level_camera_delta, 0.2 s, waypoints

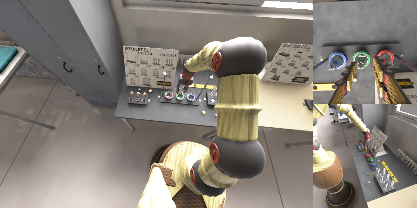R 197 821 489, 0 100 1, -99 0 10, 39. Base. Camera 1736, 0 91 42, 100 0 0

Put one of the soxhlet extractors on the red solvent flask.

R542475480499500500528 B500500500
